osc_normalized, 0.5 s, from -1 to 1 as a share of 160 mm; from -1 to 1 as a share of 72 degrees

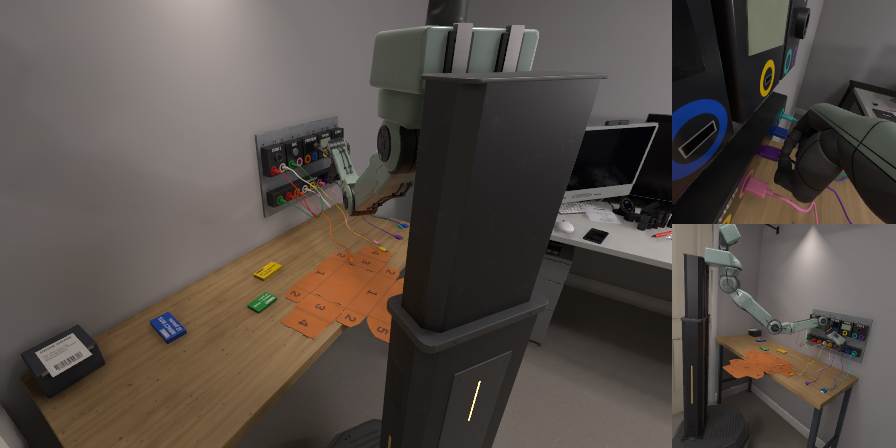R 888 -168 174, 37 22 -90, 51 -86 0, 0, tips 22 47 128, 25 64 130, 8 52 83, -13 49 74. Base. Camera -447 383 689, 82 -35 -45, -39 -92 0

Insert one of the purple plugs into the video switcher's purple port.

[-0.217, -0.107, 0.124, -0.001, -0.002, 0.020, 0.67, -0.006, -0.111, 0.030, -0.013, 0.108, 0.025, -0.006, 0.008, 0.024, 0.001, 0.000, 0.016, 0.000, 0.000, 0.000]
